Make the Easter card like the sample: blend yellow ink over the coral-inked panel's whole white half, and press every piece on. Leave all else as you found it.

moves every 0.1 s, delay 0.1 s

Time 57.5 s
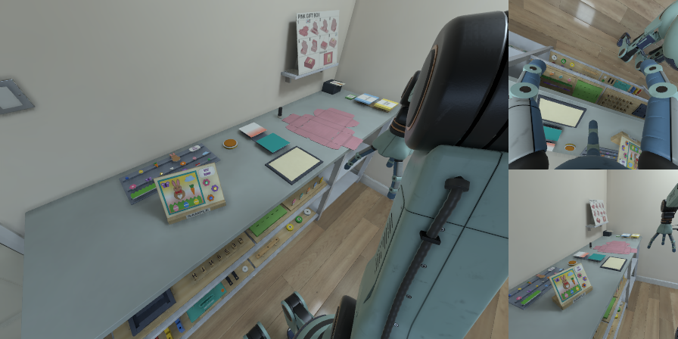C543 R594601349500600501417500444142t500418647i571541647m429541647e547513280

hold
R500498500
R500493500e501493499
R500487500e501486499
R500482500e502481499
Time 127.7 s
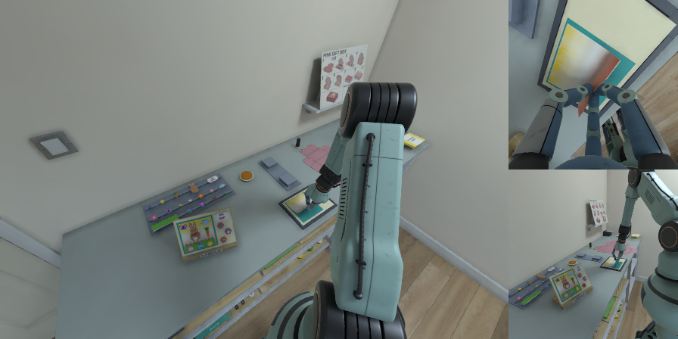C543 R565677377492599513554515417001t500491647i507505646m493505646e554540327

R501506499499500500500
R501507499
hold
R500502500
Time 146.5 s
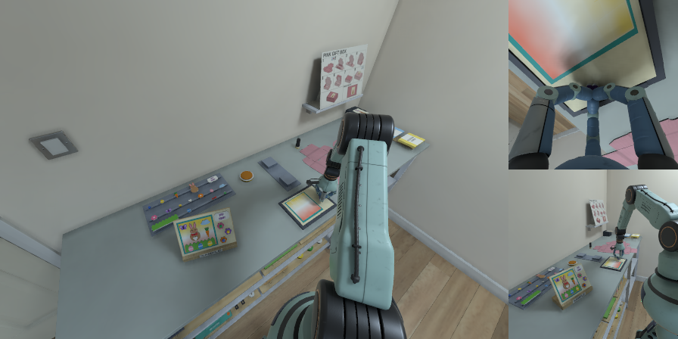C543 R586687394500600500546500589000t500492634i506503635m493504635e564561339

R500503499t500503498i494497496m505497496
R499506499t500503497
R499507500i494497496m506497496
R499508499
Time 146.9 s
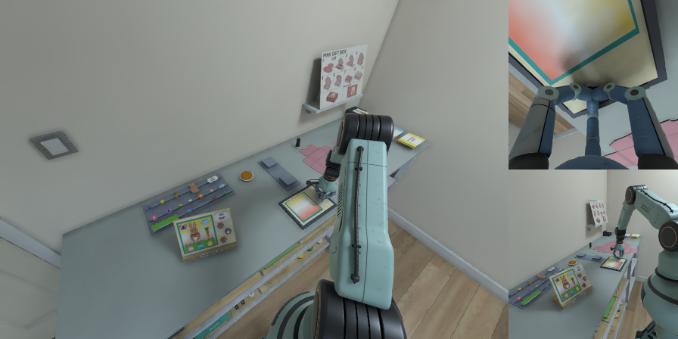C543 R586688394500600500546500589000t500492633i506502633m493503633e564561339

hold
hold
R499501499i495499497
R499496499
R500496500t500502499
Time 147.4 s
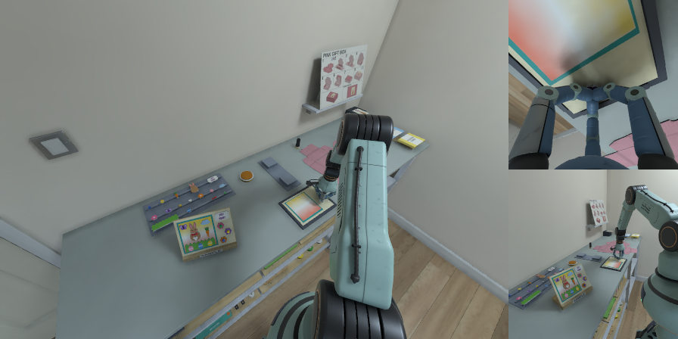C543 R585687394500600500546500589000t500492633i506503634m493503634e564561339

R500497500
hold
hold
R500498500m505498497
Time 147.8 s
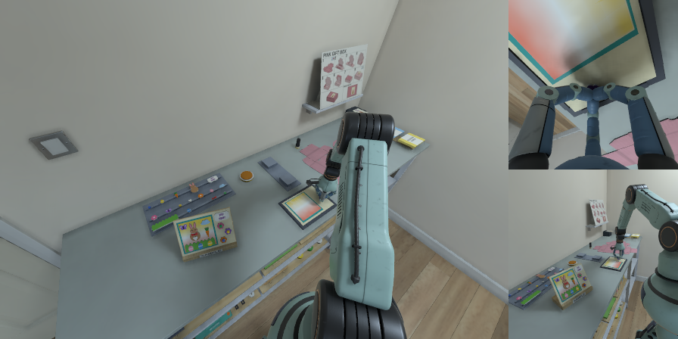C543 R585686394500600500546500589000t500492633i506503634m493503634e564560338

R499495500t500496499i501502498m499501498
R492488499t500486501i512509499m488507499
R481482499t500479500i519513499m481511499
R461487497t500482500i518511500m482511500
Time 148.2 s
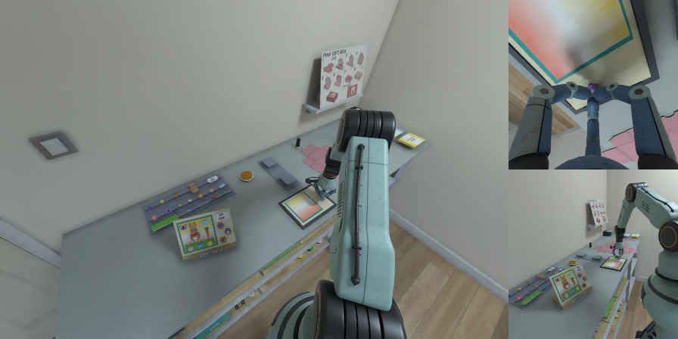C543 R581681393500600500546500589021t500479633i515509633m485508633e561556337

R443496496
R436500496i505502500m495503500
R435500496500500500500
R435500496
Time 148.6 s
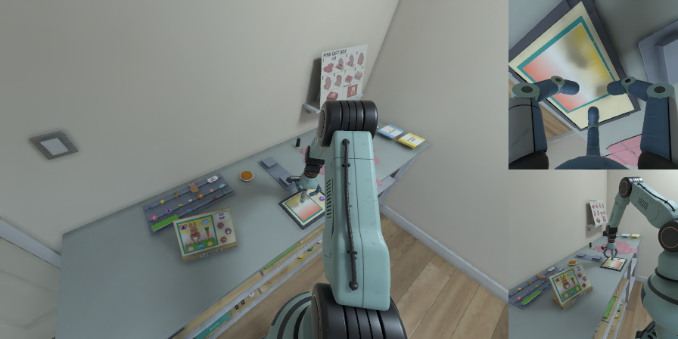C543 R555680392501600500546500589045t500469633i526515633m474515633e546551336

R435500495
R435500495
R436500496
R434500496500499501500
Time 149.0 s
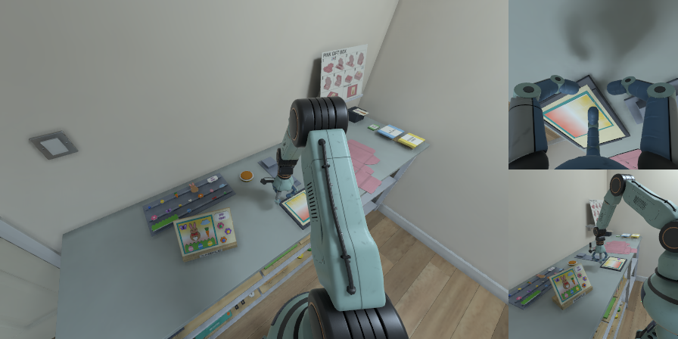C543 R526680390501600500546500589045t500469633i526515633m474515633e529550335

R435500495
R436500493
R436500491
R436500489
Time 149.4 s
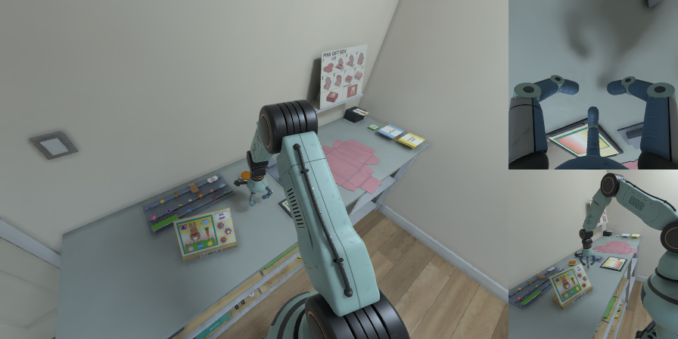C543 R497680387501600500545500589045t500469633i526515633m474515633e514552332

R436500486
R437500484
R438499482
R438499481500499500500
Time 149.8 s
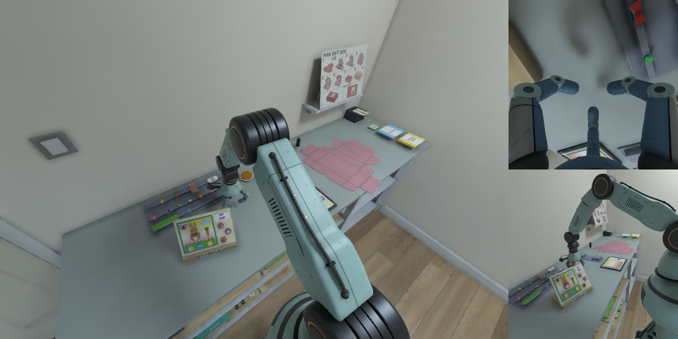C543 R469680380500600500545500589045t500469633i526515633m474515633e499555327

R437500480
R439500481
R439499480
R438499480
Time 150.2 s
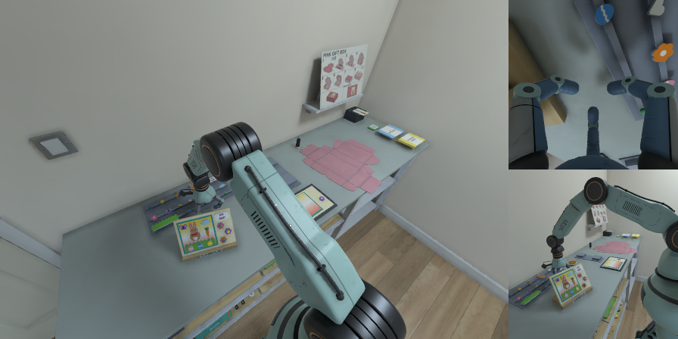C543 R441680371501600500545500590045t500469633i526515633m474515633e485562321

R438500480
R439500481
R442500482
R453500485
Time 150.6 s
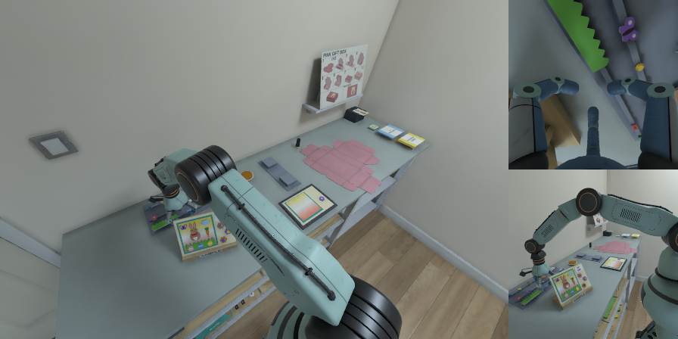C543 R414679362501600500545500589045t500469633i526515633m474515633e472574315

R466500489
R482500495
R495500499501500501500
hold
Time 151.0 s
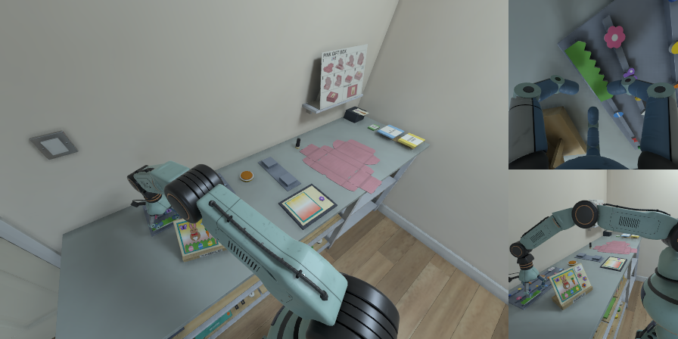C543 R405679359501600500545500590045t500469633i526515633m474515633e468580313

hold
hold
hold
hold
R501509500499499500500
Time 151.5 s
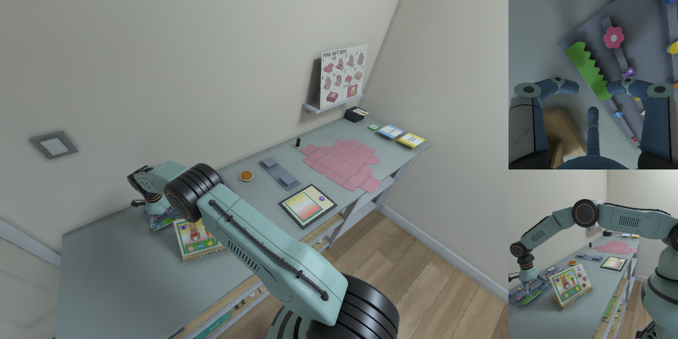C543 R405679359500600500544499590045t500469633i526515633m474515633e468580313

R501517499
R500519500500499500500
R499514500
R500508500
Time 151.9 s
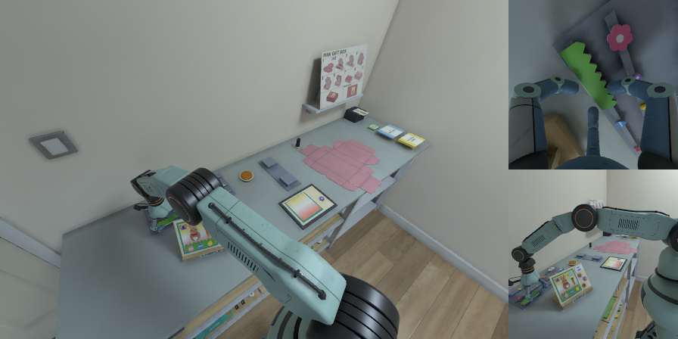C543 R405686359500600500543500590045t500469633i526515633m474515633e468585313

hold
hold
hold
Rt500503500i496497500m504497500
hold
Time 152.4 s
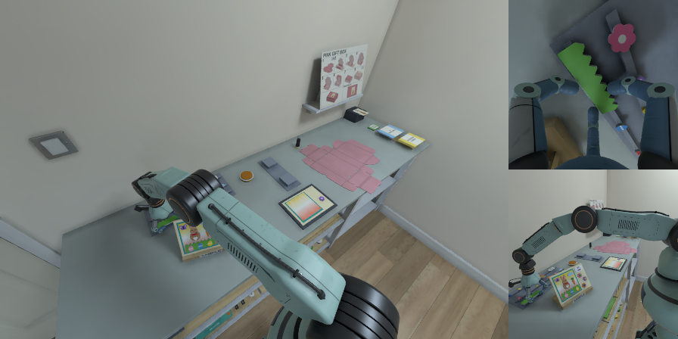C543 R405687359500600500543500590044t500470633i526515633m474515633e467585314

Rt500503500i496498500m504498500
Rt500505500i500501500m505498500
Rt500505500m505498500
Rm505498500
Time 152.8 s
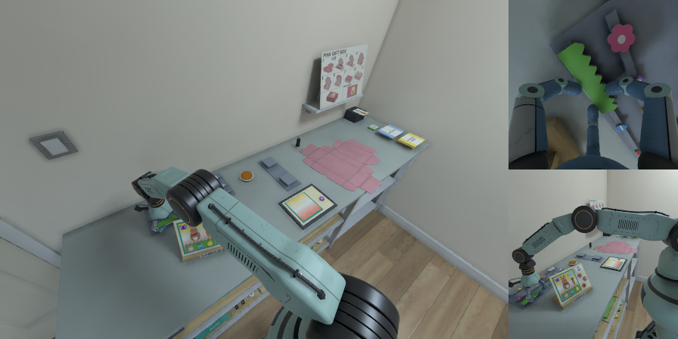C543 R405687359500600500543500590036t500475632i525514633m479512633e467585314

Rt500503500m505498499
Rt500503500m505497499
Rt500501500m505498499
Rt500498500m505498500
Rm506498500
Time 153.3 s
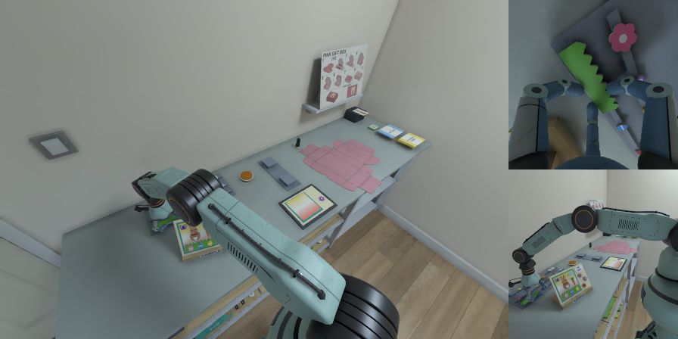C543 R405687359500600500543500590033t500475633i526515633m483507634e467585314

hold
Rm507498499
Rm507498499
Rm507498499
Rm508498498
Rm508498498
Rm509498498
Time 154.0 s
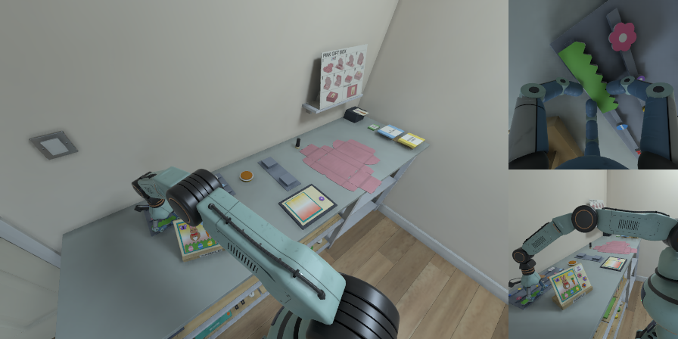C543 R405687359500600500543500590030t500475633i526515633m486504635e467585314

hold
Rm509499498
Rm509499498
Rt500501500i498500499m506501497
Rt500503499i495498498m508500495
Rt500505498i494497497m510499494
hold
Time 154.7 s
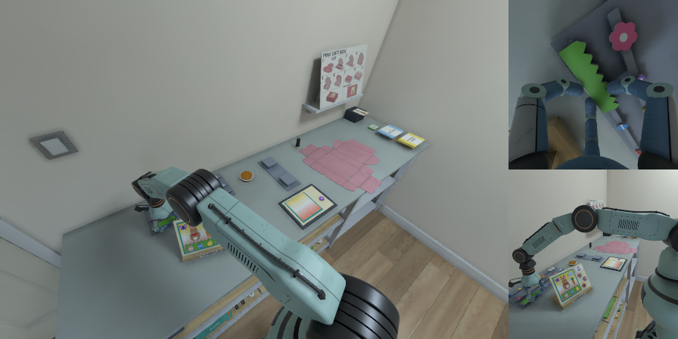C543 R405687359500600500543500590027t500478632i526514633m488502634e467585314

Ri493497497m510499495
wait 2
R499500501
R499499501
R499497501
R499495500
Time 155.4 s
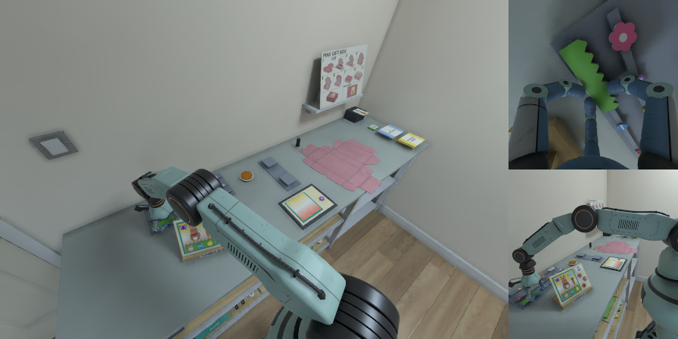C543 R405687359500600500543500590025t500480631i527514633m490501633e468585314

R502489500
R507480501
R520479505
R539487509
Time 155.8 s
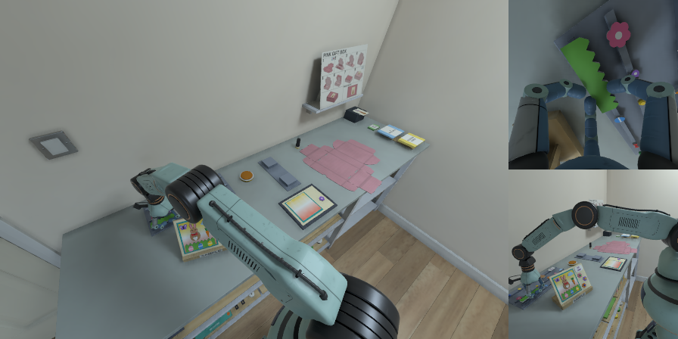C543 R407680360500600500543500590025t500480631i527514634m490500633e470576314

R553494512
R559498513
R560499513
R560500513
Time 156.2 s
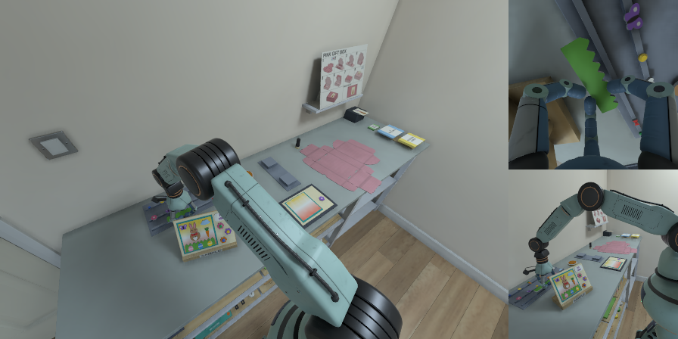C543 R430678365500600500543500590025t500480631i527514634m490500633e482561318

R560500514
R560500514
R560499513
R560500513499501499500
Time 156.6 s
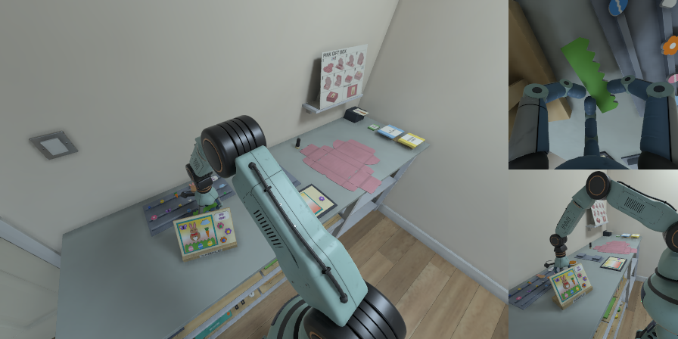C543 R457678371500600500543500590025t500480631i527514634m490500633e495552323

R560500512
R561500510
R561500507
R561499505
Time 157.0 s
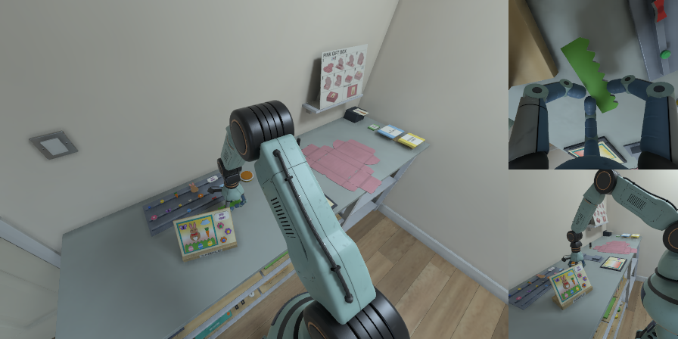C543 R484678376500600499544501590025t500480631i527514634m490500633e509547327

R561500502
R561500500
R561500498
R561500498
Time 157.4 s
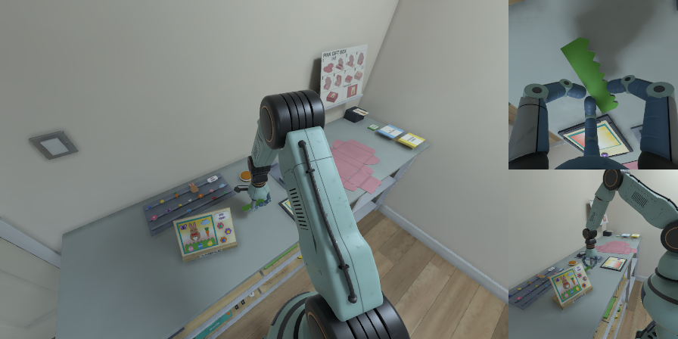C543 R512678377500600500544500590025t500480631i527514634m490500633e523543329

R561500497
R561500497
R561500497500501500500
R560500497
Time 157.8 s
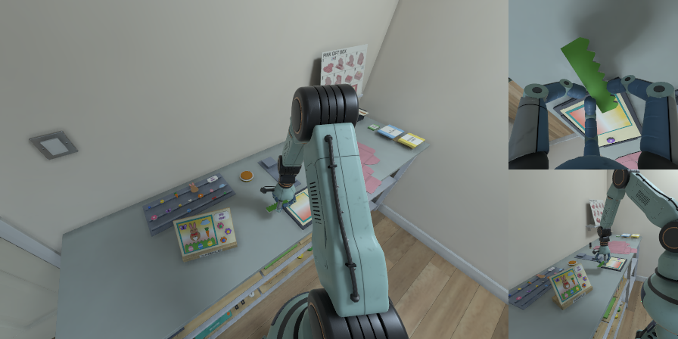C543 R539678375500600500544500590025t500480631i527514634m490500633e539542329

R561500497
R559500498
R547505498
R528514499
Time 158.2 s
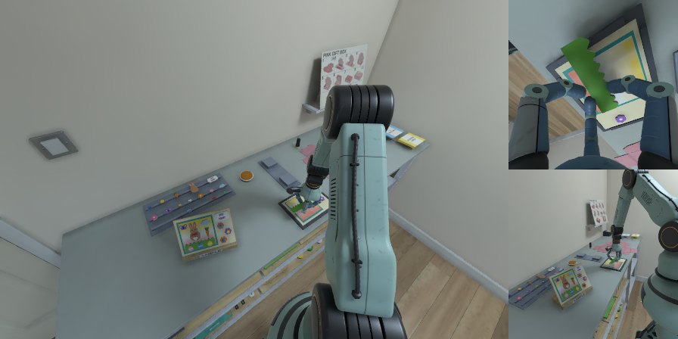C543 R565678374499600500545500589025t500480631i527514634m490500633e553543330

R512516500
R504509500
hold
hold
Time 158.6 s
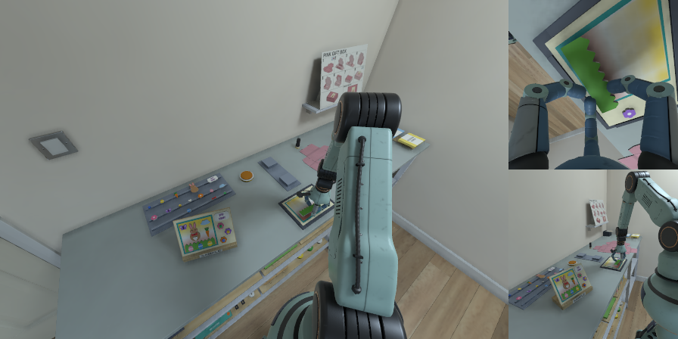C543 R571683374500600500545500590025t500480631i527514634m490500633e556546331

hold
hold
hold
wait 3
R501506501500496500500
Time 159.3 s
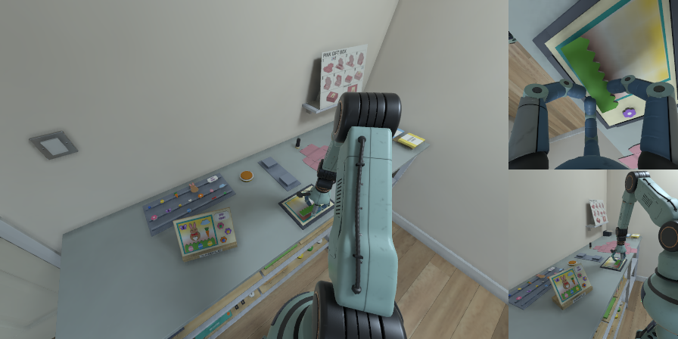C543 R571683374500600500545500589025t500480631i527514634m490500633e556546332

R502511501500493500500
R502511501500495500500
R501509501
hold
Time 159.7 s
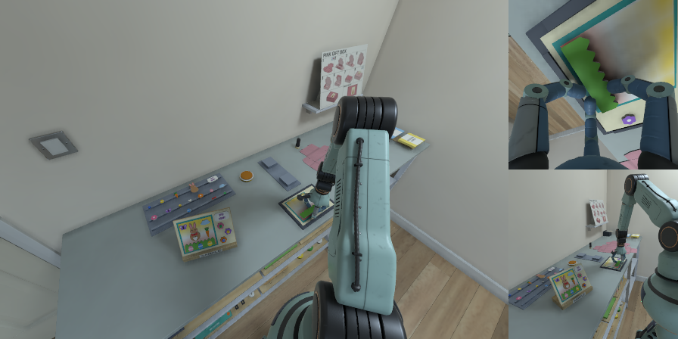C543 R571688374500600500538500592025t500480631i527514634m490500633e556550334

R500501500
hold
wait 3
Rm506500497
Rt500498500i494498497m501503498
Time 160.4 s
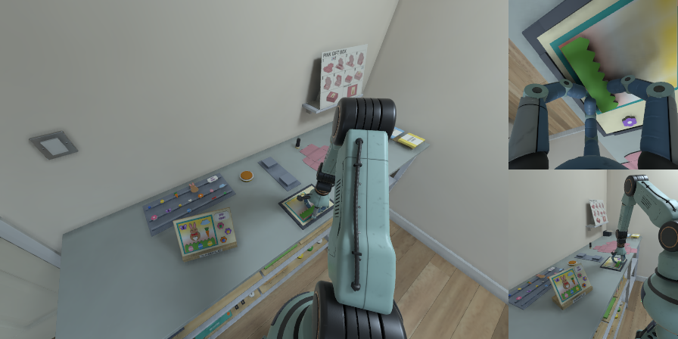C543 R571688374500600500538500592024t500480631i527514634m490500633e557550334

Rt500493501i497500498m491508500
Rt500490502i499501499m484513500
Rm484513501
Rt500494501i501501500m486512501
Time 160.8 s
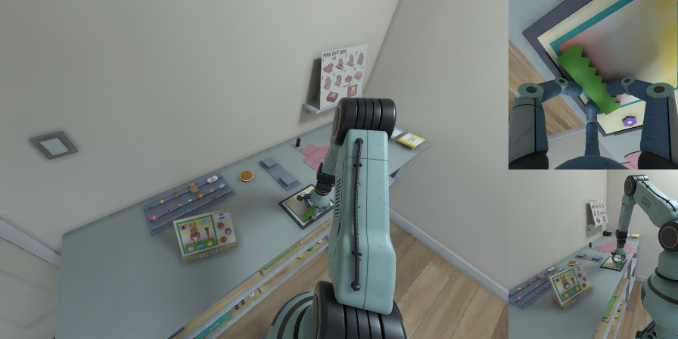C543 R571688374500600500538500592039t500471633i526515632m478511632e556550334

Rt500498500m495505500
R499499501i501500500
R499497502
R499495501
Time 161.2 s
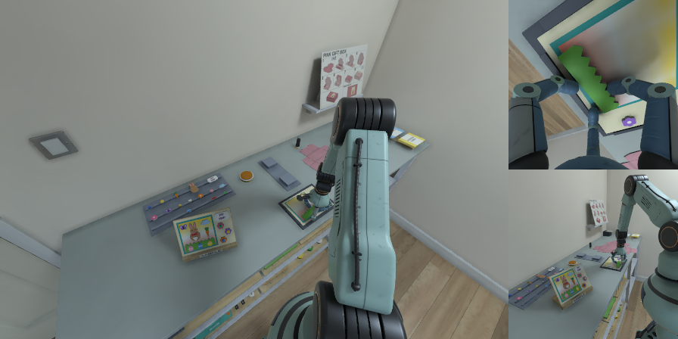C543 R571687375500600500538500592046t500469633i527515633m473516632e556549334

R500493500
R500495500
hold
R500500500500499500500
